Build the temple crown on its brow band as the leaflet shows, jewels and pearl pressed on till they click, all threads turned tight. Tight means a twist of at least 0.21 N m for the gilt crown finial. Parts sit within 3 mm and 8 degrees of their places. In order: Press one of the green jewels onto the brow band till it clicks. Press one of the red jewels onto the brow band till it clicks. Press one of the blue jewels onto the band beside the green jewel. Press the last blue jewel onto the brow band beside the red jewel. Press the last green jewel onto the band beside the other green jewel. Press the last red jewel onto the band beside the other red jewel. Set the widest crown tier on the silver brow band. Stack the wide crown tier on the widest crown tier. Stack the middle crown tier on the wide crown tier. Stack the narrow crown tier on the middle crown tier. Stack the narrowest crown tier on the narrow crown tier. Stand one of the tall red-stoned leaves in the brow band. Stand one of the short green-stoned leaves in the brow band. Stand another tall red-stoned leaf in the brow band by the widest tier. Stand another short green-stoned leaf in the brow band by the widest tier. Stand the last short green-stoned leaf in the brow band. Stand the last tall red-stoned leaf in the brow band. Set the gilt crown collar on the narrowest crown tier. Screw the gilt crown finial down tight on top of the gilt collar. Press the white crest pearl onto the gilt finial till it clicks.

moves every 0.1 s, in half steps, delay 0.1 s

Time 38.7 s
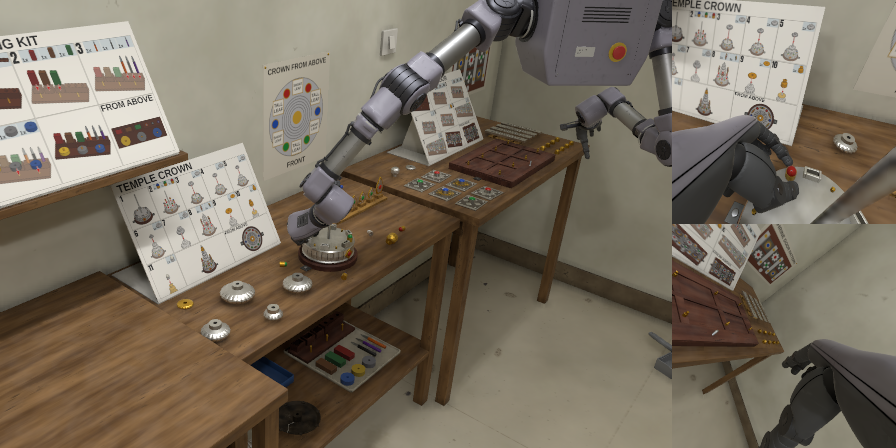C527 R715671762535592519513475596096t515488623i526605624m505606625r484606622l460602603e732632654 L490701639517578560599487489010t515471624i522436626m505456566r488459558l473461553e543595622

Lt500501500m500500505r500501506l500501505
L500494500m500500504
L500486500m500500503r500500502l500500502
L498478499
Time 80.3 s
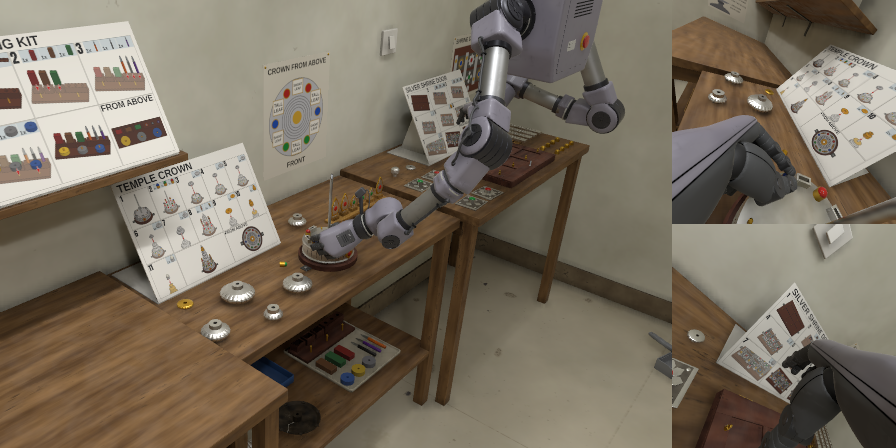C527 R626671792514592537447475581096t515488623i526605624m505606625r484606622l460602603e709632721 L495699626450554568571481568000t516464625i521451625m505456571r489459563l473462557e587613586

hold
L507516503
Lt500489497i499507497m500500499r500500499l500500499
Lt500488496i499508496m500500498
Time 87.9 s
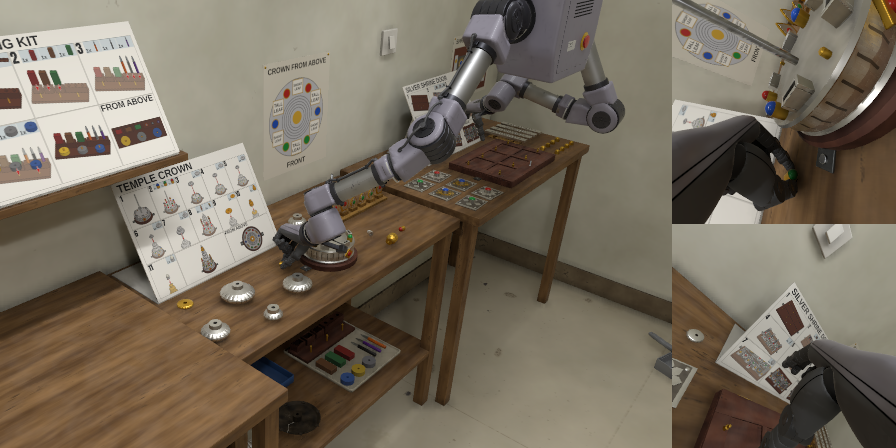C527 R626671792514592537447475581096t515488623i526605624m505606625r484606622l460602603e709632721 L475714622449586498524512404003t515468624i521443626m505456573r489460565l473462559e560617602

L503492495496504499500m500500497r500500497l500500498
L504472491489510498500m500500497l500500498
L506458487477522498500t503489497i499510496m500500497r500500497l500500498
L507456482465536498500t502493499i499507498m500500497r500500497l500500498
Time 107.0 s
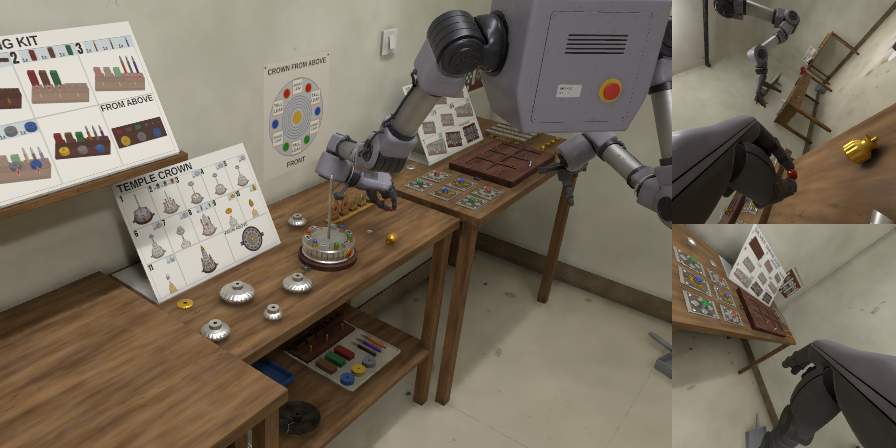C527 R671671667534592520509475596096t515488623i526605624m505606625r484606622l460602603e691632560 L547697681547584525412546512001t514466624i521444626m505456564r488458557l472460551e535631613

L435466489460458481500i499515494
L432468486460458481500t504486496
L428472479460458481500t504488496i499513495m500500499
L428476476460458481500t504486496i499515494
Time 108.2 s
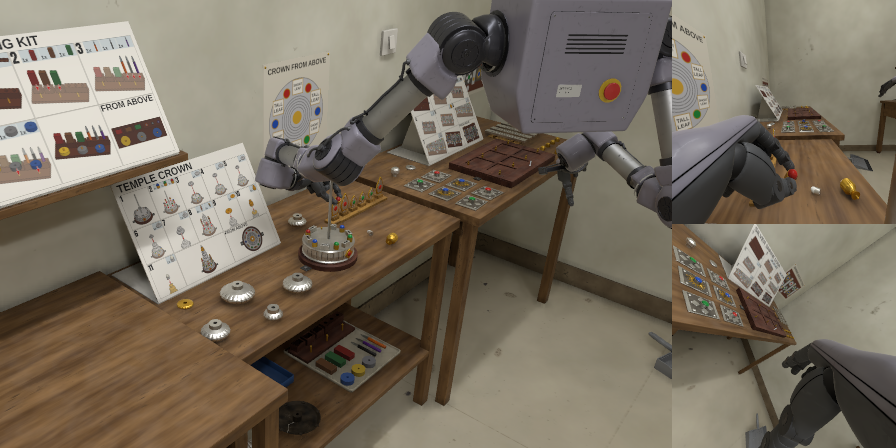C527 R671671667534592520509475596096t515488623i526605624m505606625r484606622l460602603e691632560 L506685663567574504473530408002t514466624i521444626m505455562r488457556l472460551e507625582

L462520459462458483500t504487496i499513495
L469526462460458481500t504486496i499514495
L475530468459458483500t503487496i499513495
L481536473463462484500t503491498i499509497
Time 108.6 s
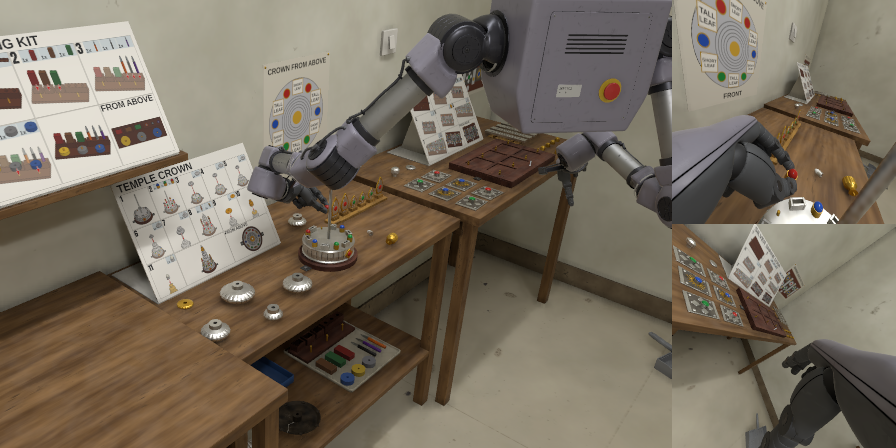C527 R671671667534592520509475596096t515488623i526605624m505606625r484606622l460602603e691632560 L499689655575566506506503400002t514466624i521443626m505455562r488457556l472460551e504622570

L487542478472470489500t502493498i499508497m500500502r500500501
L495536488483482493500t503493498r500501502l500500501
L498518496t502491498m500500502
L500504500t502492498m500500502
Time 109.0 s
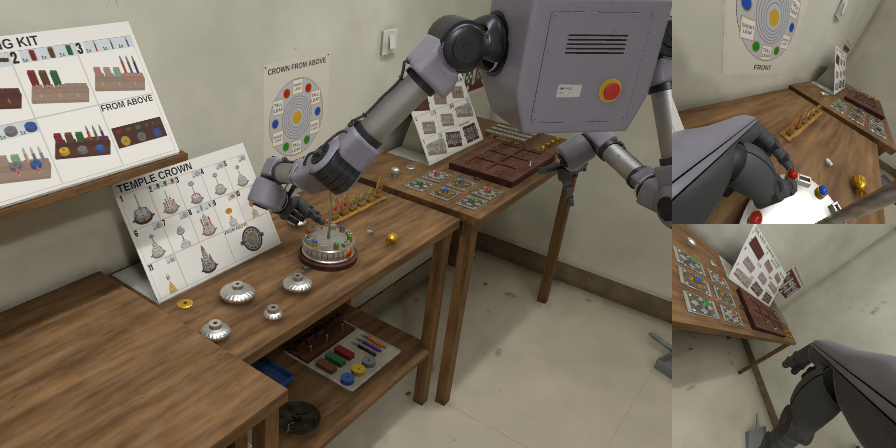C527 R671671667534592520509475596096t515488623i526605624m505606625r484606622l460602603e691632560 L497697651579561509524484404002t515467625i521444626m505455564r488458557l472460552e505623567

Lr500500501l500501501
hold
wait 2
L499500502
L497500503
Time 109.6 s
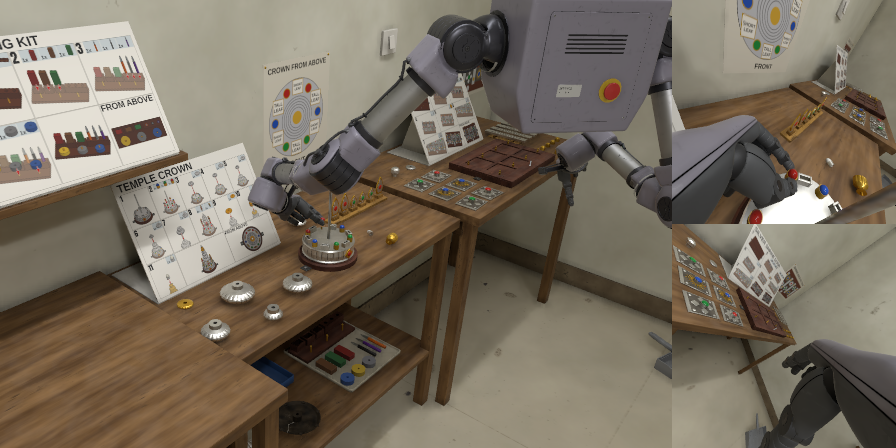C527 R671671667534592520509475596096t515488623i526605624m505606625r484606622l460602603e691632560 L497697651578561509524484404002t515467625i521443626m505455566r488458558l473461553e506623567

hold
hold
hold
L500506500
L499510502500500497500
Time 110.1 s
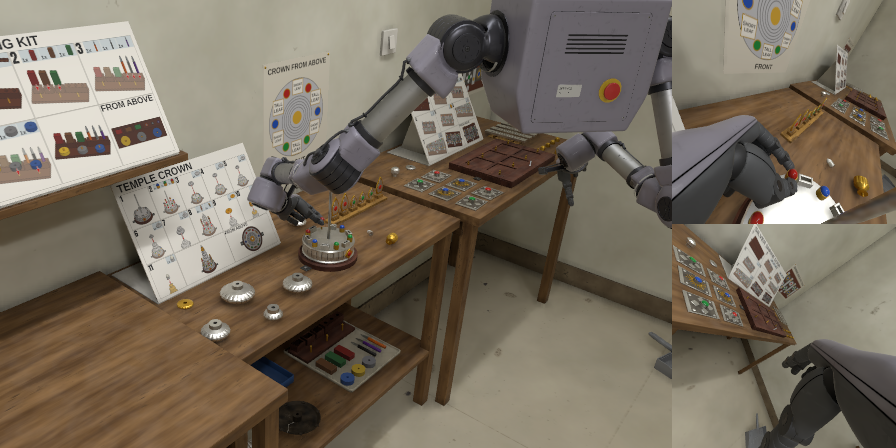C527 R671671667534592520509475596096t515488623i526605624m505606625r484606622l460602603e691632560 L497697652578561509524484404002t515467625i521443626m505455566r488458558l473461553e506623568

L499512502
L499512502
L500510500498500499500
L500510500
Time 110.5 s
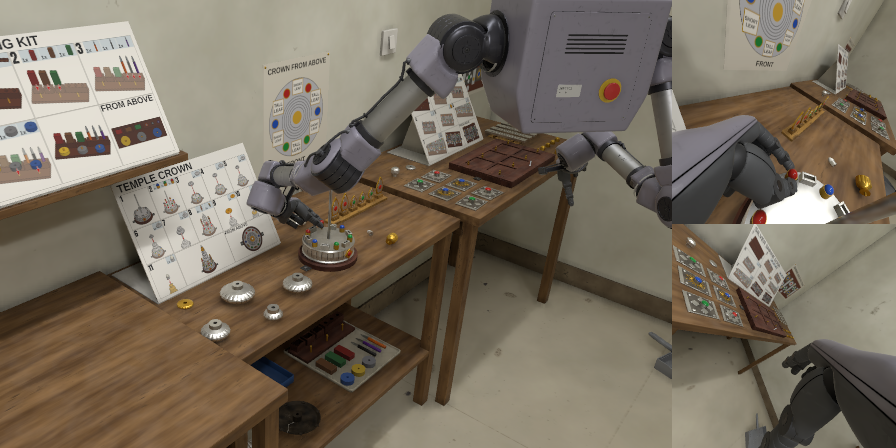C527 R671671667534592520509475596096t515488623i526605624m505606625r484606622l460602603e691632560 L496699652579560509523483404002t515467625i521443626m505455566r488458558l473461553e506624571

L498508499
L500506500
hold
hold
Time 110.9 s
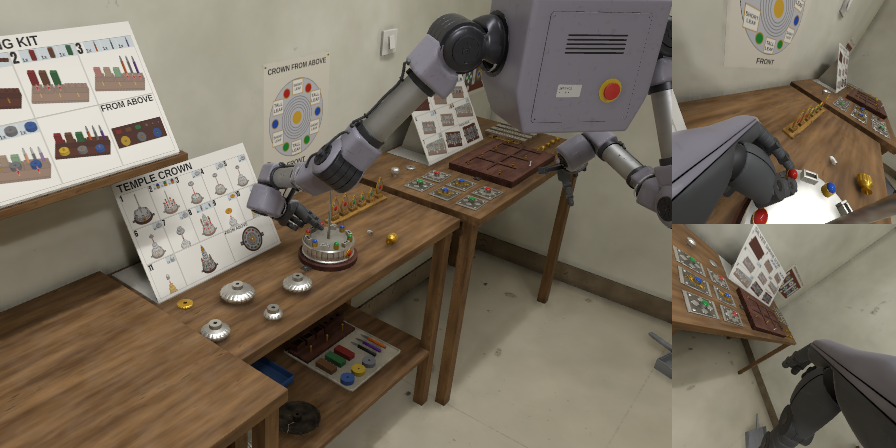C527 R671671667534592520509475596096t515488623i526605624m505606625r484606622l460602603e691632560 L496701652580560509523483404002t515467625i521443626m505455566r488458558l473461553e507625573

hold
L498504499
hold
L500504500
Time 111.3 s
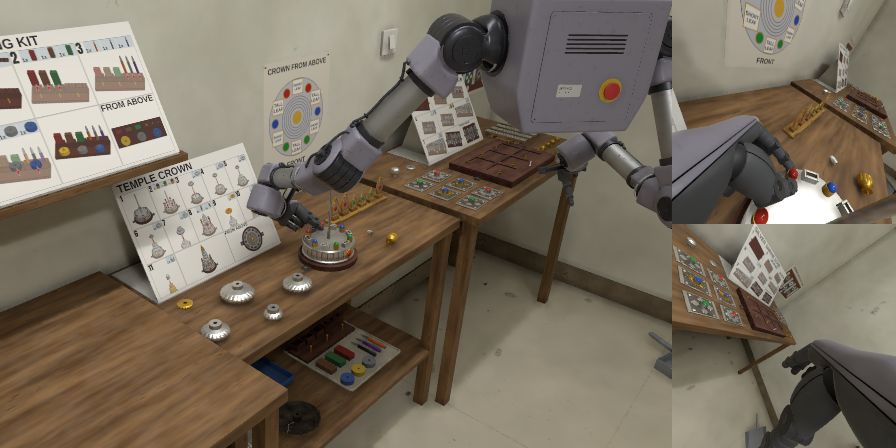C527 R671671667534592520509475596096t515488623i526605624m505606625r484606622l460602603e691632560 L496701652580560509523483404002t515467625i521443626m505455566r488458558l473461553e507625573

Lt501490497
Lt501488497i499509497m500500499r500500499l500499500
Lt501487496i499510496m500500498l500499499
L500500500t502486496i499512496r500499498
Lm500500498l500499499
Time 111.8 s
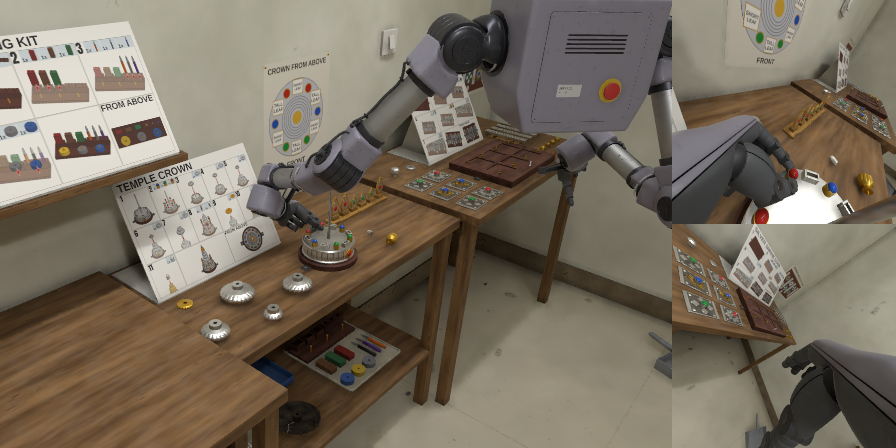C527 R671671667534592520509475596096t515488623i526605624m505606625r484606622l460602603e691632560 L496701652580560509523483404002t515467625i521444626m505455565r488458558l472460553e507625573

hold
Ll500500499
Lt501488496i499510496
Lt501495499i500504499
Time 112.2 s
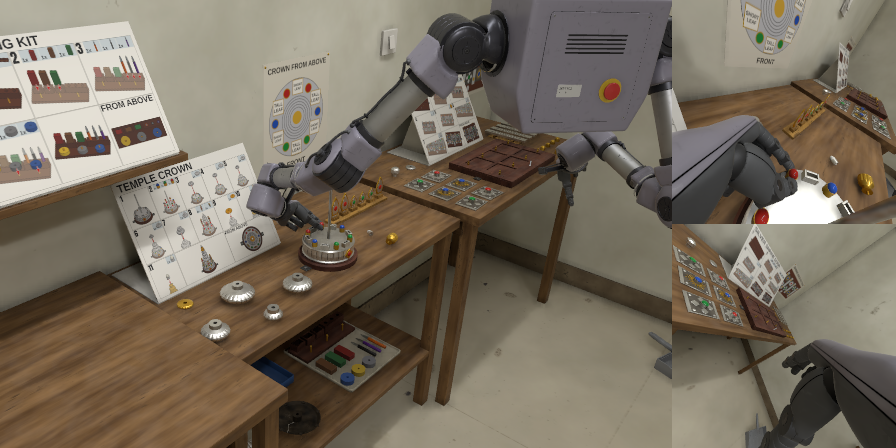C527 R671671667534592520509475596096t515488623i526605624m505606625r484606622l460602603e691632560 L496701652580560509523483404002t515467625i521444626m505455563r488457556l472460551e507625573

L501504498t500501500i500499500l500500501
hold
Lt500501500i500499500
Lt500501500
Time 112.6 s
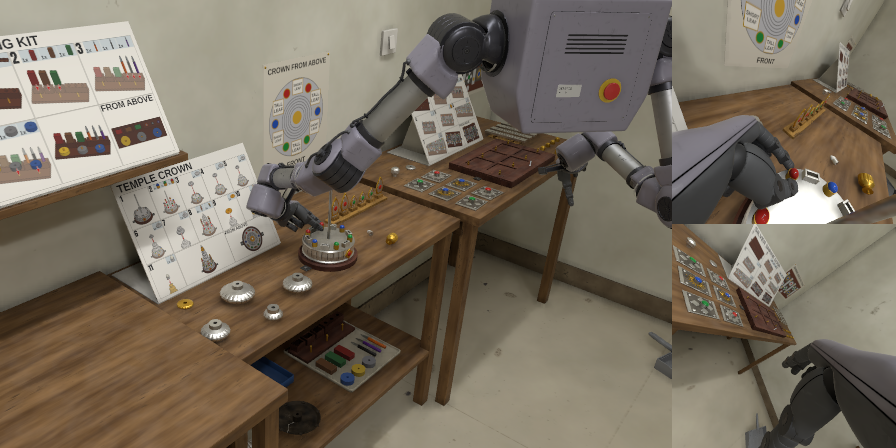C527 R671671667534592520509475596096t515488623i526605624m505606625r484606622l460602603e691632560 L496701652580560509523483404004t515468625i521442627m505455563r488457556l472460552e507625573

Lt500502500i500498500
Lt500506500i501493499m500501503r500501502l500501501
Li501492499m500500506r500501505l500501504
Lt500503499i500495499m500502507r500501505l501502505
Lt500499500i500499500m500500506r500501505l500502505
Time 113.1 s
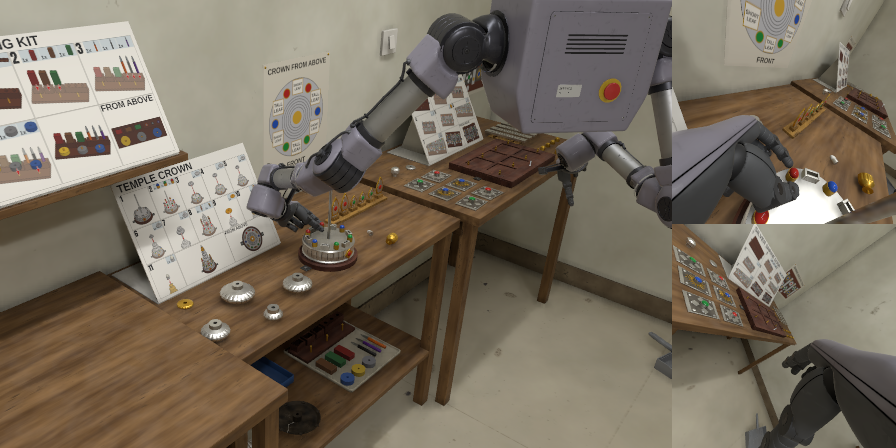C527 R671671667534592520509475596096t515488623i526605624m505606625r484606622l460602603e691632560 L496701652580560509523483404012t515473625i522436626m505456566r488458558l472461553e507625573

Lt500497500i500501500m500500505r500501505l500501504
Lt500498500r500501504
Lm500500503r500501503
L500498500
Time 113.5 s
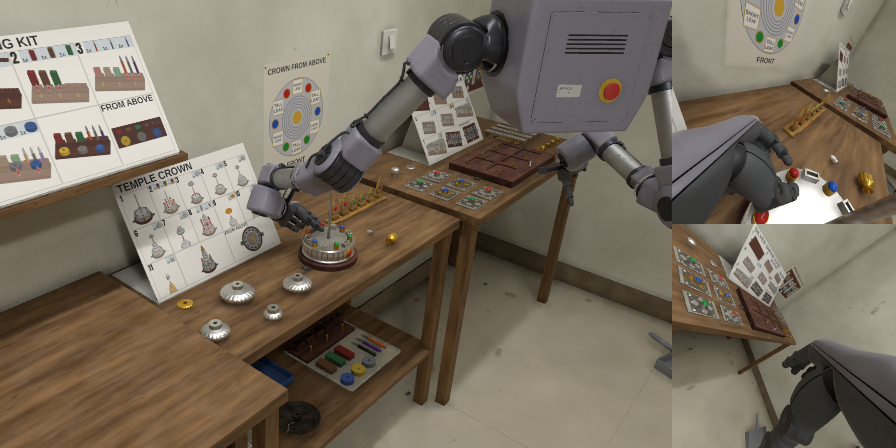C527 R671671667534592520509475596096t515488623i526605624m505606625r484606622l460602603e691632560 L496701652580560509523483404011t515472625i522435626m505456573r489459565l473462559e507625573

L500490500
L500482500
L500474500
L503472500
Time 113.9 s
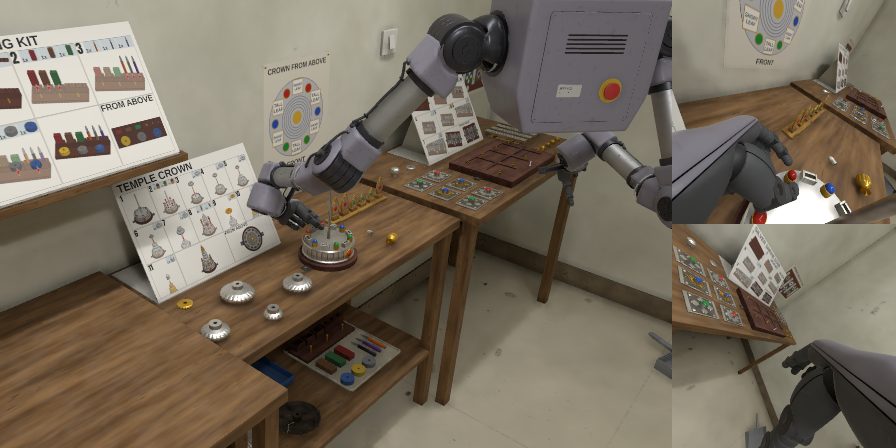C527 R671671667534592520509475596096t515488623i526605624m505606625r484606622l460602603e691632560 L496700652580560509523483404010t515471624i522435626m505457574r489460566l473462559e507624571

L506480500
L507492501
hold
hold
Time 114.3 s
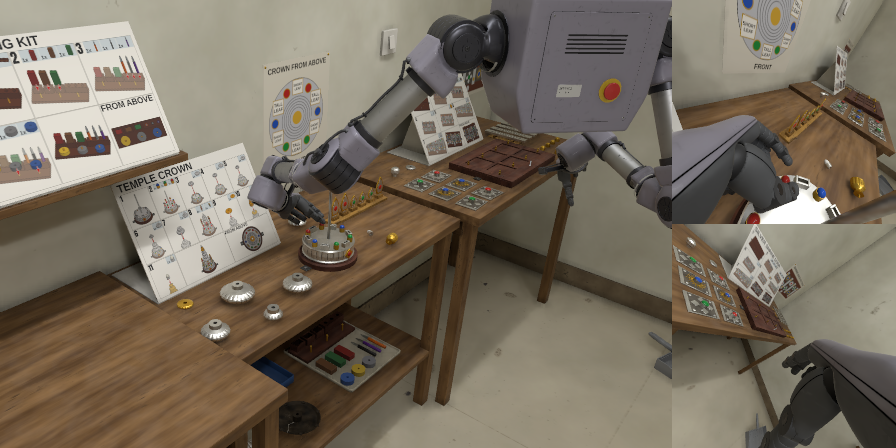C527 R671671667534592520509475596096t515488623i526605624m505606625r484606622l460602603e691632560 L497695652579560509523483404010t515471624i522435626m505457574r489460566l473462559e505623567

hold
L498502499t500497500i500504500
L498504496t500495500i499506500
L498504496
L497504497t500495500i499506500
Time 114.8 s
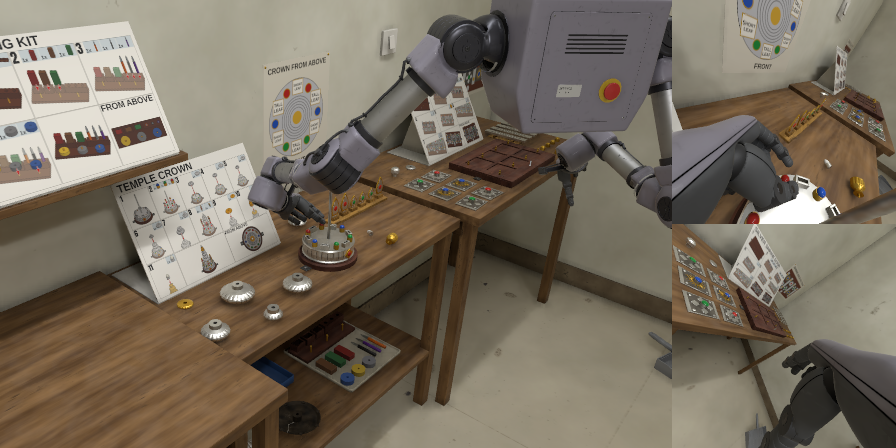C527 R671671667534592520509475596096t515488623i526605624m505606625r484606622l460602603e691632560 L497696652580560509523483404006t515469624i522438626m505457574r489460566l473462559e506623568

L499504502t500496500i500506500
L500504500t500496500i499506500
L501506498t500495500i499507499
L500508500t500495500
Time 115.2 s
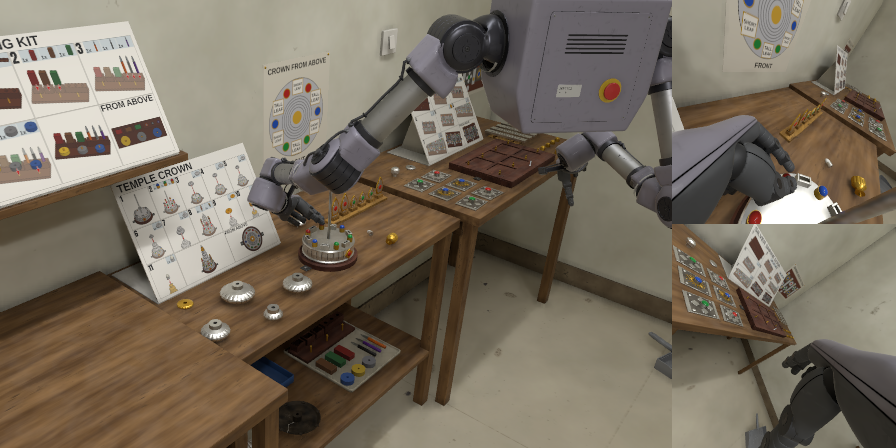C527 R671671667534592520509475596096t515488623i526605624m505606625r484606622l460602603e691632560 L497697651580560509523483404000t515464624i521445626m505457574r489460566l473462559e506623568

L500510500t500495500
L500512500t500499499
L501514498t500493497i499507497m500500499r500500499l500500499
L503516497t500492497m500500497r500500498l500500498
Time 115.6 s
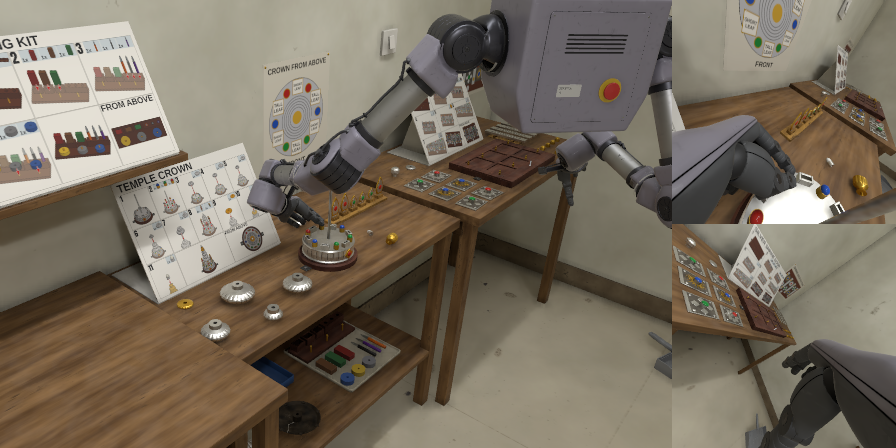C527 R671671667534592520509475596096t515488623i526605624m505606625r484606622l460602603e691632560 L497698652580560509523483404000t516462625i521449625m505457574r489460566l473462559e506624570

Lr500500497
Lm500500497
hold
hold
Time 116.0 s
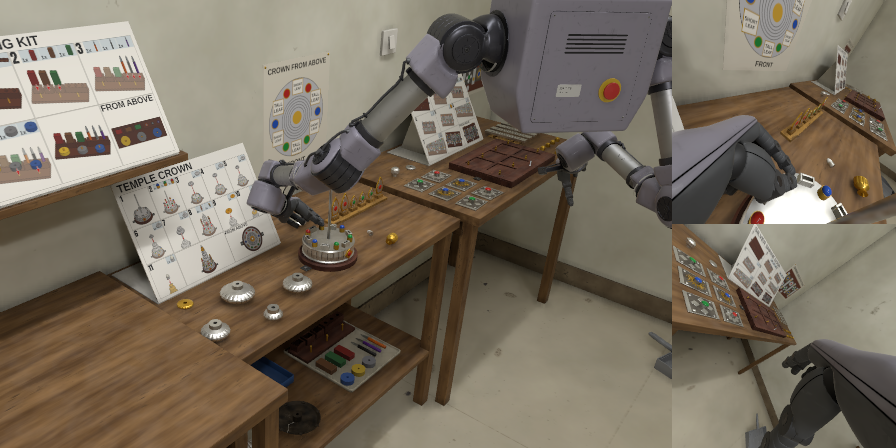C527 R671671667534592520509475596096t515488623i526605624m505606625r484606622l460602603e691632560 L497698652580559509523483404000t516463625i521451625m505456571r489460563l473462557e506624571

L502490494t500496499i500503499
L501470490500506503500t500499500i500499500m500500501
L491470476503526508500t500502500i500498500r500500501
L481482464507546514500t500505500i501493500m500500502r500500502l500500501
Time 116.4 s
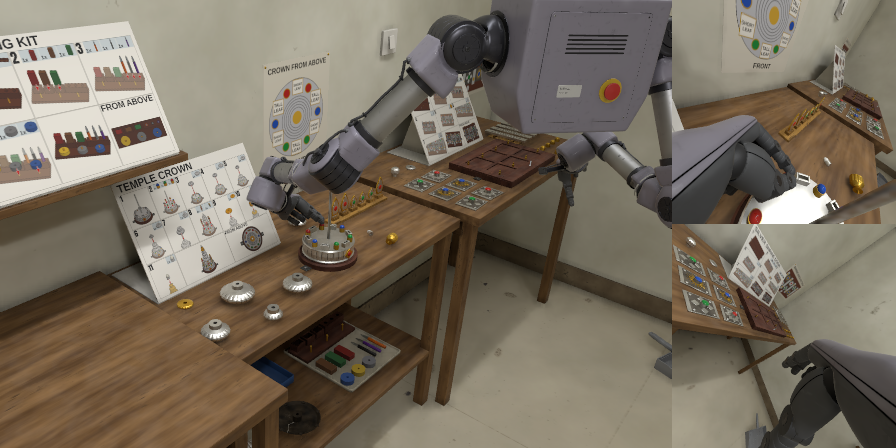C527 R671671667534592520509475596096t515488623i526605624m505606625r484606622l460602603e691632560 L497695650579561506520484403000t516462625i521450625m505456571r489460563l473462557e505623568

L479492455509558514500t500507500i501490501m500500502l500500502
L480496450509562511500t499510500i501487501m500500502r500500502
L478496452511562509500t499511500i501487501m500500502
L478498452511562509500t500511500i501488500
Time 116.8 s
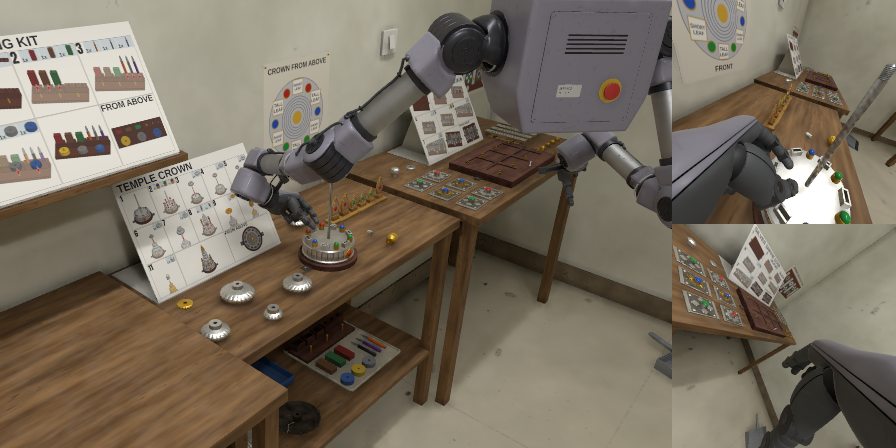C527 R671671667534592520509475596096t515488623i526605624m505606625r484606622l460602603e691632560 L492694640570568480481490402008t515470625i522439626m505457573r489460565l473462559e502620576

L474500448511562509500t500511500i501489500
L472500447511560512500t500508500i501492500
L469502444512562513500t500504500
L465504440512562513500
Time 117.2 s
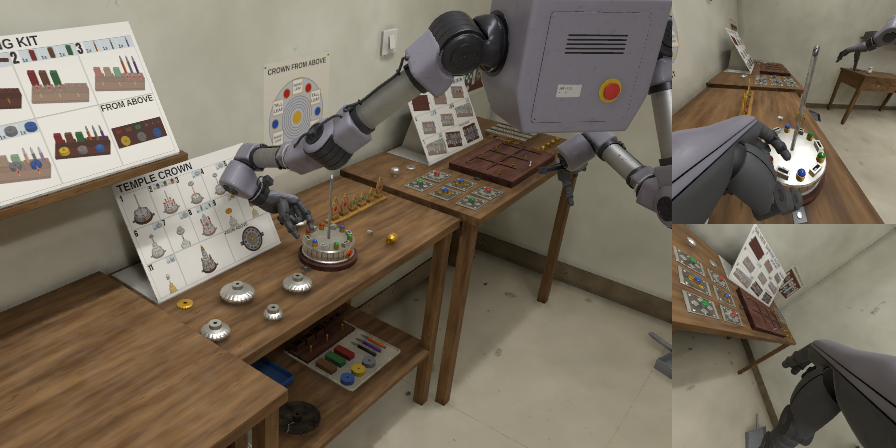C527 R671671667534592520509475596096t515488623i526605624m505606625r484606622l460602603e691632560 L485694628551576460442495418026t515482625i523426626m505457574r489460566l473462559e501618588

L465506443511562512500i500499500
L465508443509562511500
L465510443508562509500
L462512443508562509500
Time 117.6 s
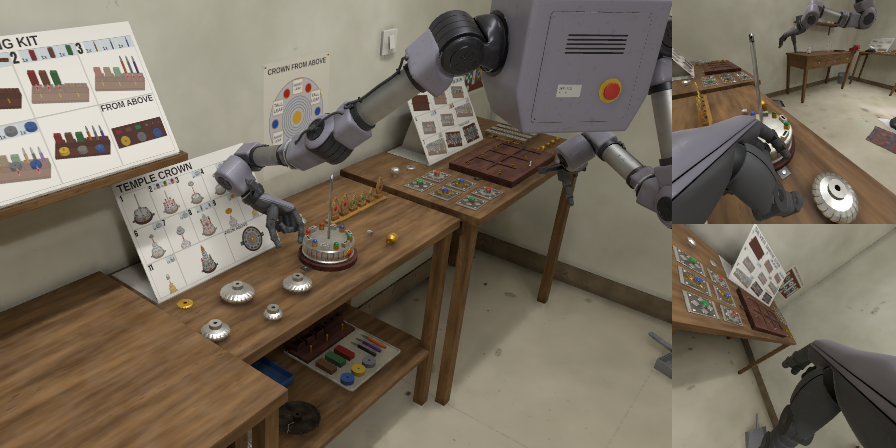C527 R671671667534592520509475596096t515488623i526605624m505606625r484606622l460602603e691632560 L477696615524583450413495450027t515483625i523425626m505457574r489460566l473462559e502617594

L459512443506562508500
L459514443506564508500
L460512449506564505500
L460510446505564504500
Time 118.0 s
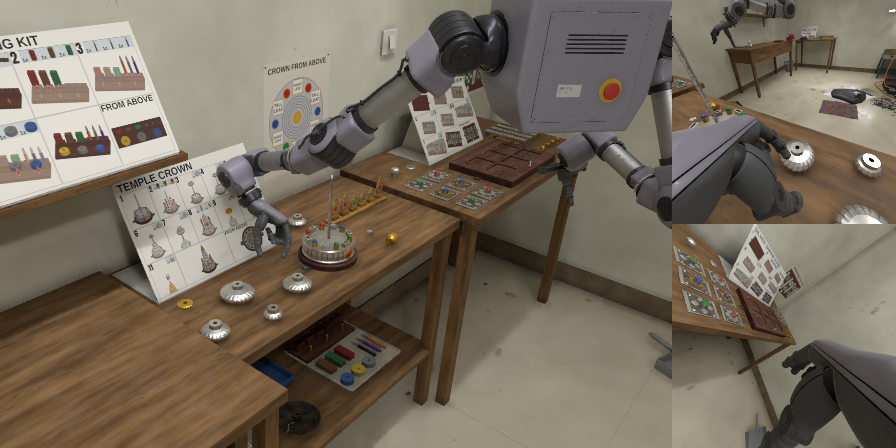C527 R671671667534592520509475596096t515488623i526605624m505606625r484606622l460602603e691632560 L467698604496587450401491492027t515483625i523424626m505457574r489460566l473462559e504619593

L461506447502562504500
L462504446500562503500
L465498448499562502500
L466494451497562500500
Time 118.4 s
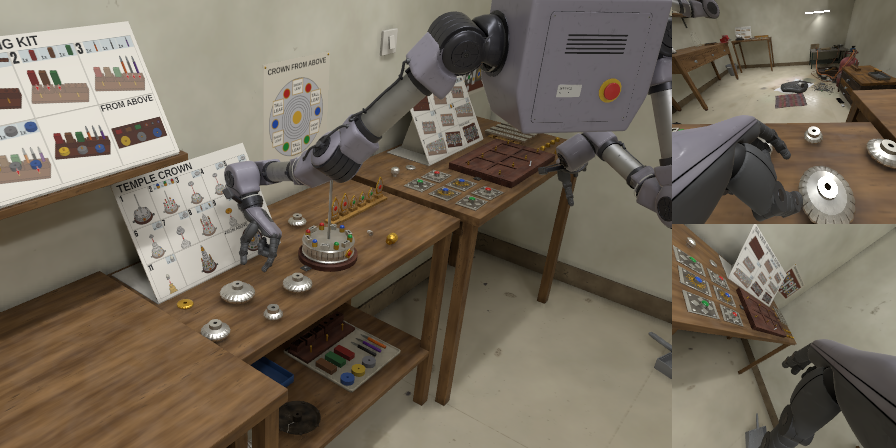C527 R671671667534592520509475596096t515488623i526605624m505606625r484606622l460602603e691632560 L458700593474587459408490537027t515483625i523424626m505457574r489460566l473462559e506623583

L466496454496558499500
L470502461496552499500
L483502477496532499500
L494500492
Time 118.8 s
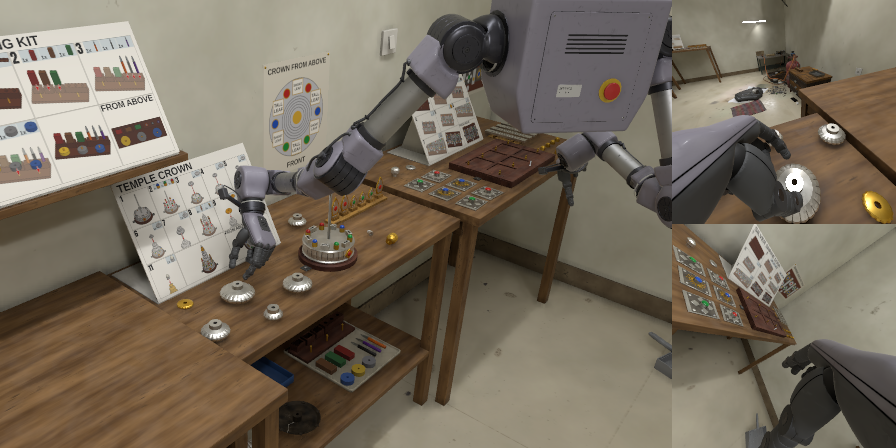C527 R671671667534592520509475596096t515488623i526605624m505606625r484606622l460602603e691632560 L451699584460587470429492570027t515483625i523424626m505457574r489460566l473462559e508625571

hold
hold
hold
hold
L500502500
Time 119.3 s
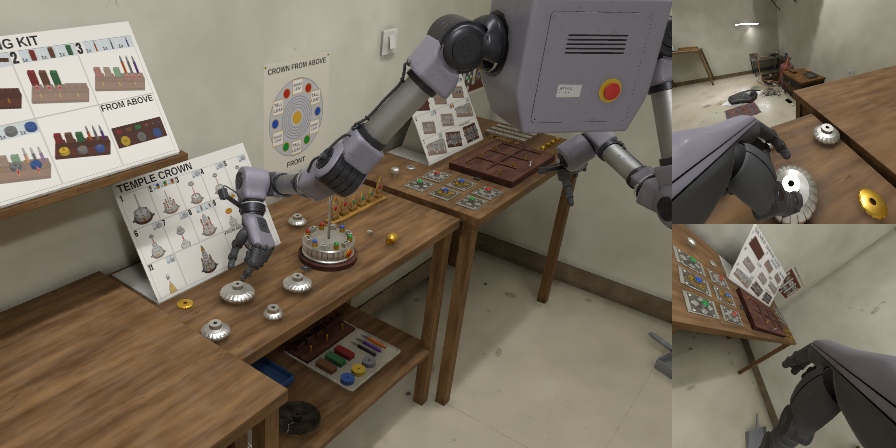C527 R671671667534592520509475596096t515488623i526605624m505606625r484606622l460602603e691632560 L451699584460586470430493571027t515483625i523424626m505457574r489460566l473462559e508626570

L501502498
hold
hold
hold
L498514499
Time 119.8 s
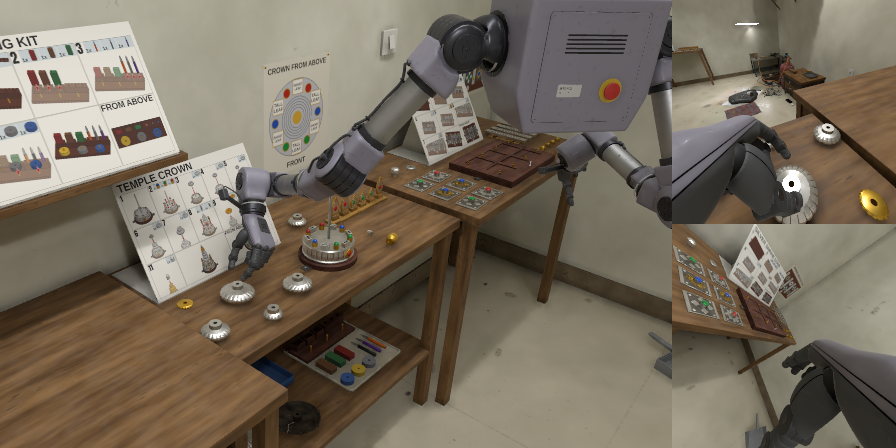C527 R671671667534592520509475596096t515488623i526605624m505606625r484606622l460602603e691632560 L451699584460586470430493571027t515483625i523424626m505457574r489460566l473462559e508626570

L497526497
L500532500503500500500
L498530499
L500526497
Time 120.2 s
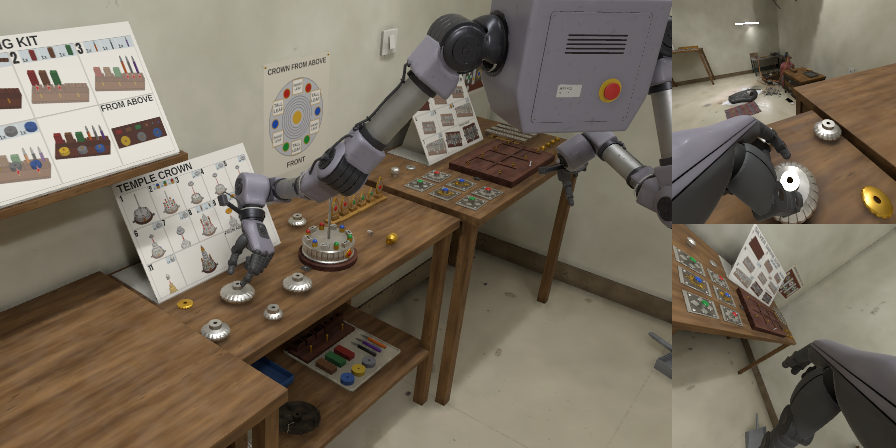C527 R671671667534592520509475596096t515488623i526605624m505606625r484606622l460602603e691632560 L451703584460587470430492571027t515483625i523424626m505457574r489460566l473462559e510627573

L500520500
L500514503
L500510500
hold
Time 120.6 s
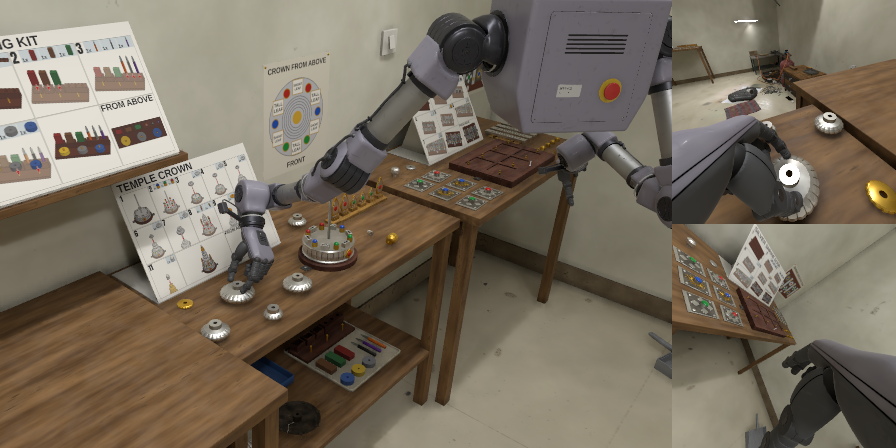C527 R671671667534592520509475596096t515488623i526605624m505606625r484606622l460602603e691632560 L451708583460587471430492571027t515483625i523424626m505457574r489460566l473462559e511628578

hold
L500500500
hold
Lt500497500i500502500
Lt500494500i499505500
hold
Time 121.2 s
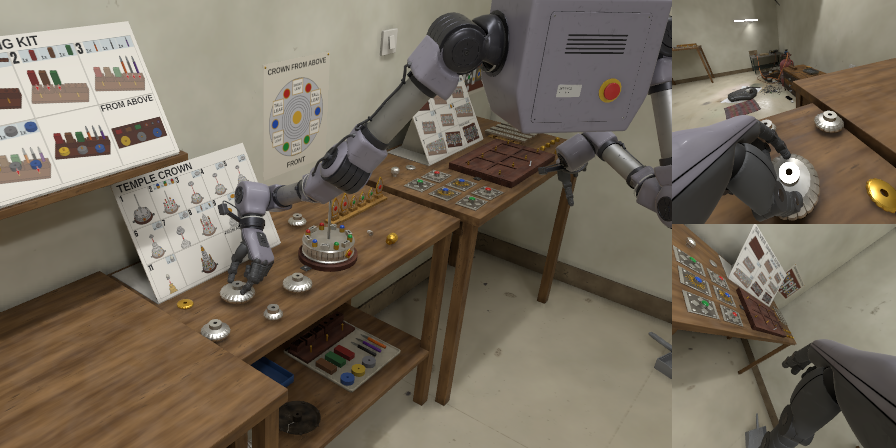C527 R671671667534592520509475596096t515488623i526605624m505606625r484606622l460602603e691632560 L451709583460587471430492571026t515482625i523425626m505457574r489460566l473462559e511628579

Lt500495500i499506500
Lt500495500i499506500
Lt500495500i499507500
Lt500494499i499508499
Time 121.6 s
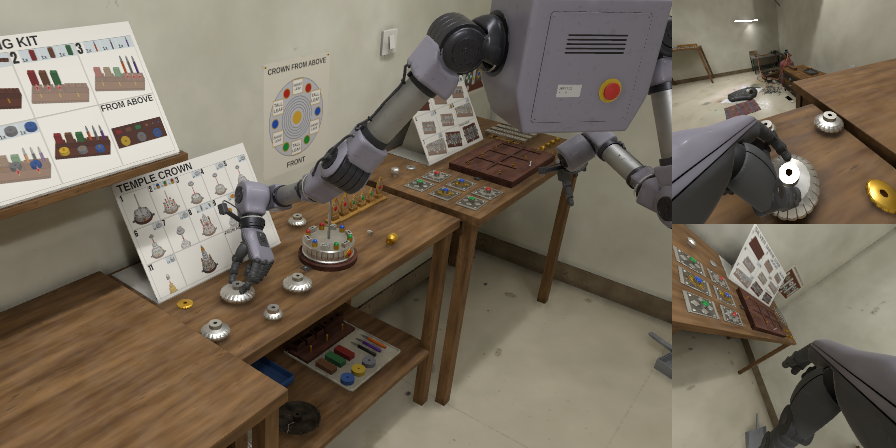C527 R671671667534592520509475596096t515488623i526605624m505606625r484606622l460602603e691632560 L451708583460587470430492571020t515477625i523428626m505457574r489460566l473462559e511628579

Lt500494499i499509499
Lt500493499i499509499
Lt500499500i499509499
Li499510499
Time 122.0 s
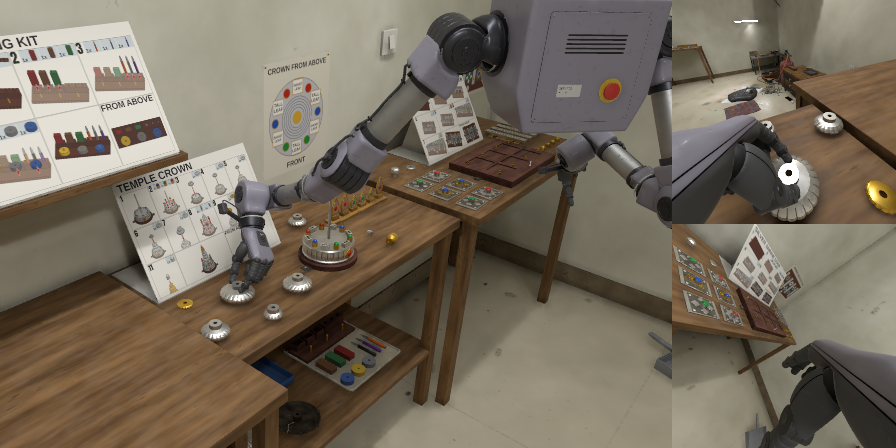C527 R671671667534592520509475596096t515488623i526605624m505606625r484606622l460602603e691632560 L451708583460587470430492571015t515474625i522432627m505457574r489460566l473462559e511628578

Li499511499
Li499511499
Li499511498
Li499513498
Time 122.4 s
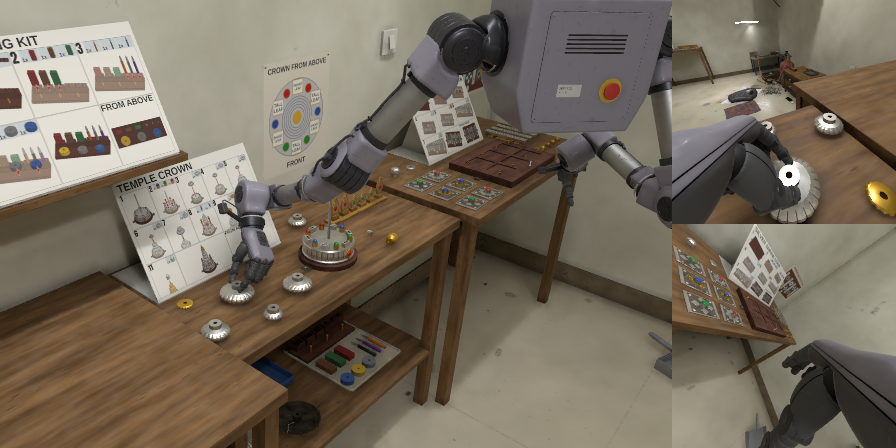C527 R671671667534592520509475596096t515488623i526605624m505606625r484606622l460602603e691632560 L451708583460587470430493571015t515476625i522436628m505457574r489460566l473462559e511628578

Li499513498
Lt500496499
Lt501487497i499516494m500500499r500500499l500500499
Lt502477494i498522490m500500497r500500497l500500497
